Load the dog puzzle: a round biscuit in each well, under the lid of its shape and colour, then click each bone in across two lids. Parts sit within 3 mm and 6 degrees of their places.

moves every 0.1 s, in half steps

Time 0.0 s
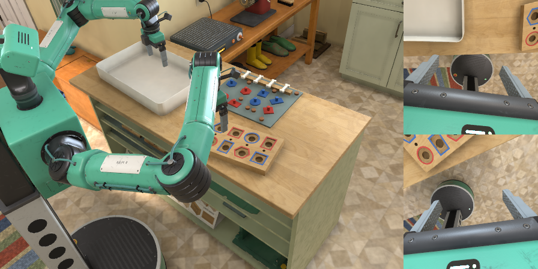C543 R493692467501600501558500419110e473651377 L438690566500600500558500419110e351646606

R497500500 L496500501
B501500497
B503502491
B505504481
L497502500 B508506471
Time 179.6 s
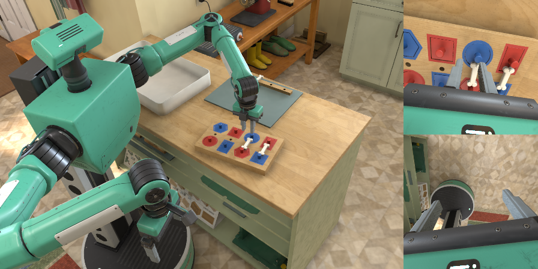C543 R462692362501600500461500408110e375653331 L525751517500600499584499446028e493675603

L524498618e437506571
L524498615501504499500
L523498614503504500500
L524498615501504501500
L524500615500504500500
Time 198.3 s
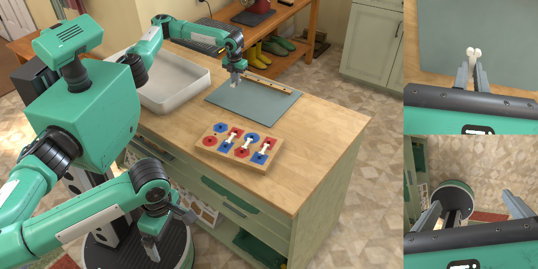C543 R462692362501600500461500408110e375653331 L517746590500600500580500440012e437687639

L455500391
L455500391499496501500
L456498393
L455500391499496501500
L454500394
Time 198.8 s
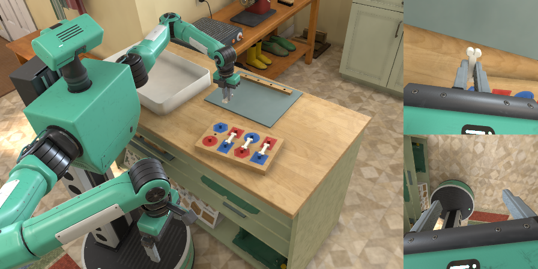C543 R462692362501600500461500408110e375653331 L506746562500600500582500443012e447685636

L454498394499496499500
L456498393
L456498393499496501500
L456500393499496501500
Re503502500 L457506397e596486436
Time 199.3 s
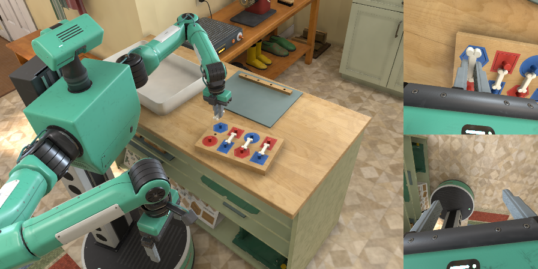C543 R462692362501600500461500408110e375653331 L496746537500600500584500446012e468684626

L465522417499498499500
L475536441499496499500
L484540468
L492532488
L499518499499500501500
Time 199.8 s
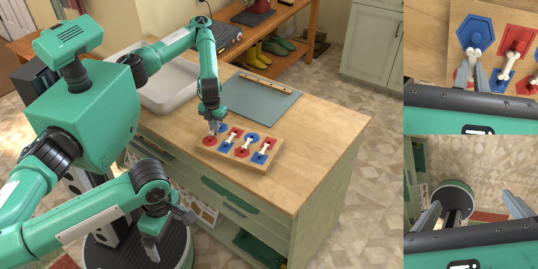C543 R462692362501600500461500408110e375653331 L490755523500600499585500447012e482684615

hold
hold
L497498500
hold
L499500501
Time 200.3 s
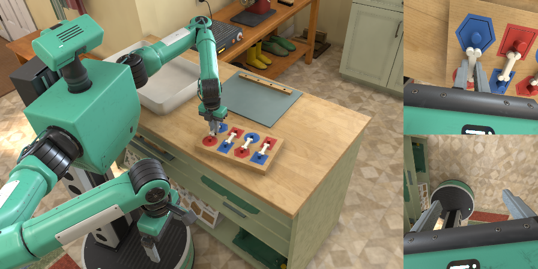C543 R462692362501600500461500408110e375653331 L490755523499600499585500447012e482684615

L500502500
L500506500
L499508499
L499510501
L499510501
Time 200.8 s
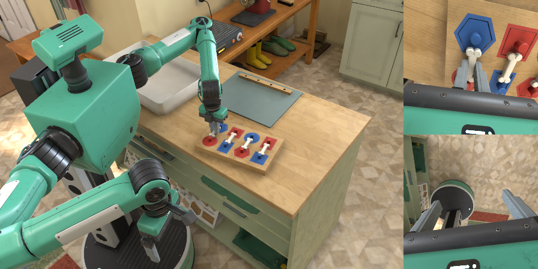C543 R462692362501600500461500408110e375653331 L490757523499600499585500447012e483684614

L499514501
L500514500
L499510501
L497508500
L497512500
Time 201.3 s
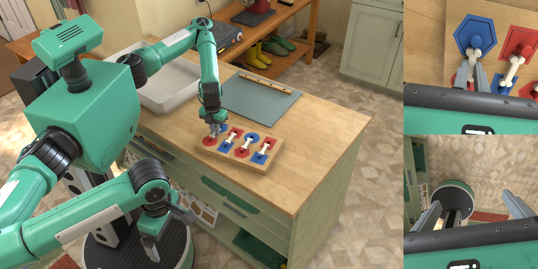C543 R462692362501600500461500408110e375653331 L490759523500600499585500447012e483685614

L497516500
L497520500
L500498500
hold
hold
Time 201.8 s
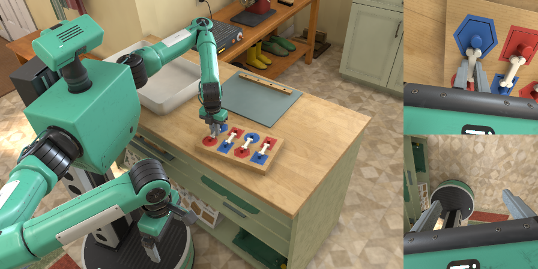C543 R462692362501600500461500408110e375654331 L490760523499600499585500447012e483686614

hold
hold
hold
L499496499
L499494499
hold
hold
L497498500
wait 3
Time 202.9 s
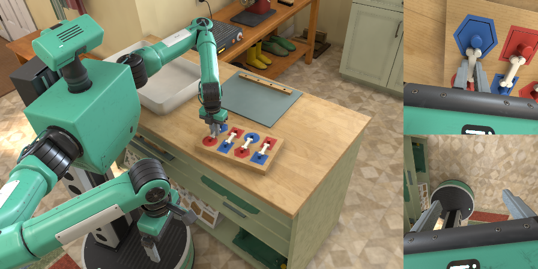C543 R462692362501600500461500408110e375653331 L490760523499600499585500447012e483685614

L497498500500500500516
hold
hold
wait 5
L500500503
L498500504
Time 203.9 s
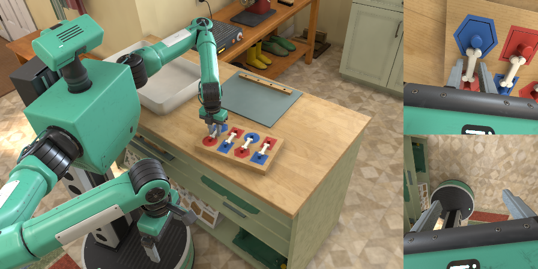C543 R462692362501600500461500408110e375653331 L490760523499600499585500447028e483685614

hold
hold
hold
L499480499
L499456499
L493426501
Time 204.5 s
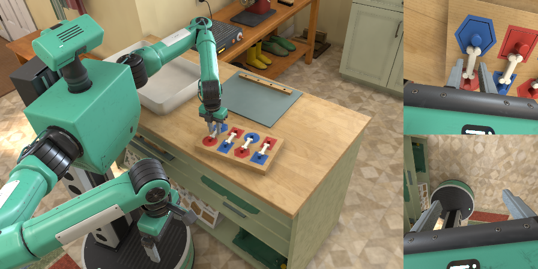C543 R462692362501600500461500408110e375653331 L490756523499600499585500447028e482684615

L483408505500500500540
L462402509500500500540
L450410512500500500540
L464444509500500500527
L484478504
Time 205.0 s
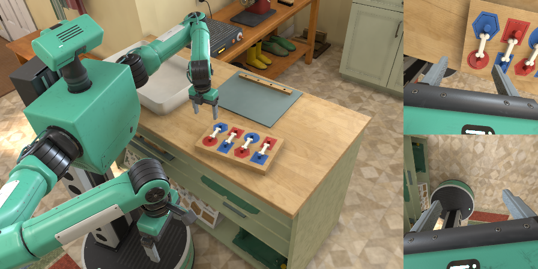C543 R462692362501600500461500408110e375653331 L482734525500600499585499447081e478680619

hold
hold
hold
hold
hold
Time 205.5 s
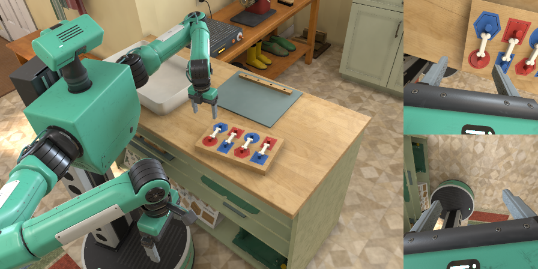C543 R462692362501600500461500408110e375653331 L482734525500600499585500447081e478680619

hold
hold
hold
hold
hold
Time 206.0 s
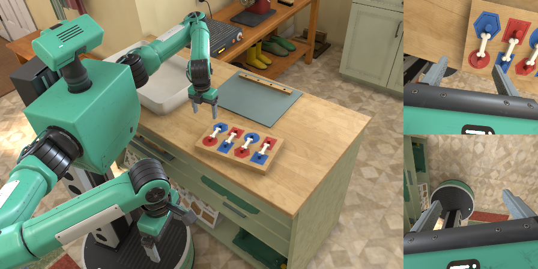C543 R462692362501600500461500408110e375653331 L482734525500600499585500447081e478680619

hold
hold
hold
hold
hold
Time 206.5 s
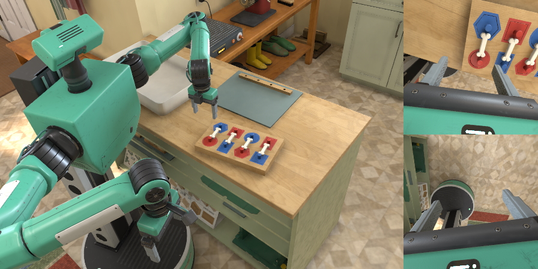C543 R462692362501600500461500408110e375653331 L482734525500600499585500447081e478680619

done
